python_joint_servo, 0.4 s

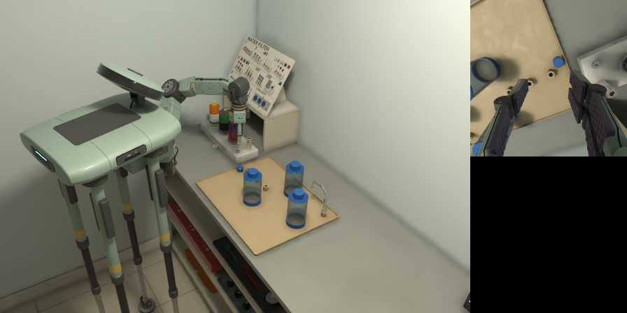R joints -44 117 60 112 -127 -105 -41, 558 -137 219, 0 1 -100, 64 77 1, 56. Torso joints 608. Base. Camera -617 -1264 1243, 59 57 -57, 70 -72 0
arm.servo_j([-0.769, 2.042, 1.041, 1.958, -2.221, -1.825, -0.708])
arm.gripper.move(0.056)
torso.move(0.608)
base.move(0.000, 0.000, 0.000)

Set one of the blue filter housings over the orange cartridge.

arm.servo_j([-0.466, 2.049, 1.053, 1.944, -2.223, -1.816, -0.993])
torso.move(0.607)
